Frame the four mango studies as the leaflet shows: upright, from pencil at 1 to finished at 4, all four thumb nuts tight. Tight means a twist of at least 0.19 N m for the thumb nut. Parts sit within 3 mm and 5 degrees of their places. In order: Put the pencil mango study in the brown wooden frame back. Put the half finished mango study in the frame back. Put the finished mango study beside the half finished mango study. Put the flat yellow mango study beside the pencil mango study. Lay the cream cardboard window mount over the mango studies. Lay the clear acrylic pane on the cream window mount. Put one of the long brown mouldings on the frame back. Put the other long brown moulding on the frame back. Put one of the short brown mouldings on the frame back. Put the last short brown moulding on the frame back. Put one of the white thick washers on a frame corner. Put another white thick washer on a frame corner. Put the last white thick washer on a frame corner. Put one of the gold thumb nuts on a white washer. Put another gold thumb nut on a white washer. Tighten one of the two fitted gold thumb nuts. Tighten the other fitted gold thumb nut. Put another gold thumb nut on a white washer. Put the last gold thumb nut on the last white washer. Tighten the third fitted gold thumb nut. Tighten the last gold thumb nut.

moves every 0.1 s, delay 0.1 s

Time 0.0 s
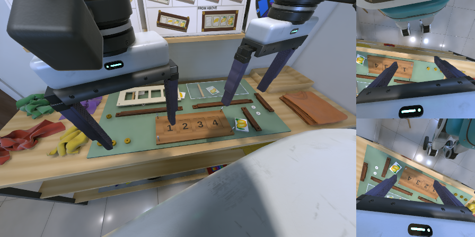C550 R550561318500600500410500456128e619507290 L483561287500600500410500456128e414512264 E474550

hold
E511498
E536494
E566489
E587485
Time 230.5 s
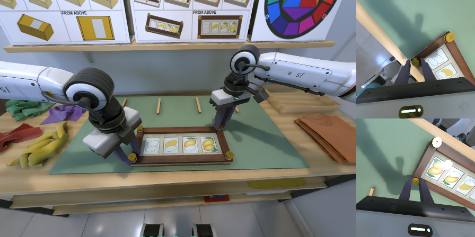C546 R546601333500600500406500466023e607535289 L463602298500600500547500588036e392517281 E500546

hold
hold
R500500500500512500500 L500500500500513500500
R500500500500535500500 L500500500500535500500
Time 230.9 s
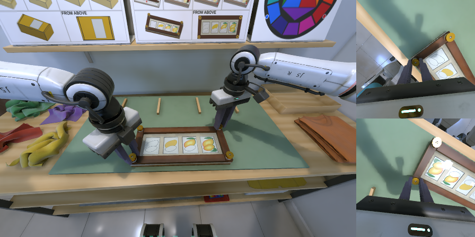C546 R546601333500600500405500468023e607535289 L463602298500600500549500587025e393517281 E500546

R500500500500551500500 L500500500500551500500
R500500500500556500500 L500500501500556500500e498504500
R500500500500556500500 L500500501500556500500
R500500500500556500500e498495501 L500500501500556500500
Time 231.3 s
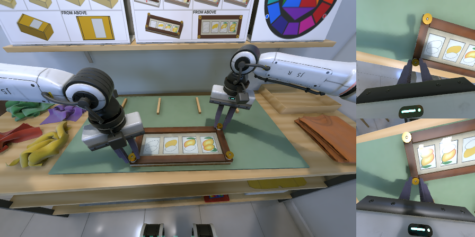C546 R546601333500600500408500540023e607535289 L463601298500600500595500531025e392519281 E500546

R500500500500556500500 L500500501500557500500
R500500500500556499500 L501500501500557500500
R500500500500557499500 L501500501500556500500e499505501
R500500500500557500500 L501500501500556500500
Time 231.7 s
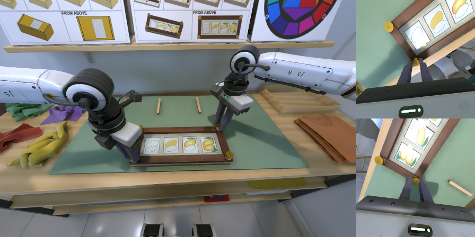C546 R546601333500600500469500595023e607534289 L463602298500600500586500449025e391522281 E500546

R500500500500556500500 L501500501500557499500
R500500500500556500500e500495499 L501500501500556499500e499503500
R500500500500556500500 L501500500500556500500
R500500500500556500500 L501500500500557500500
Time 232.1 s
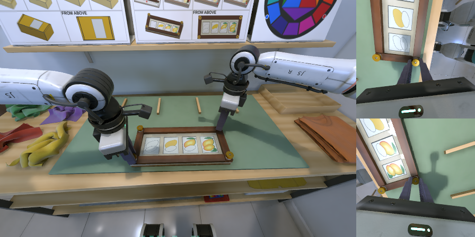C546 R546601333500600500551500586023e607533289 L463602298500600500519500402025e391524282 E500546

R500500500500557500500 L501499500500557500500
R500500500500557499500 L501499500499556500500e500503501
R500500500500556499500 L501499500499556500500
R500500499500556499500 L501499500500557500500
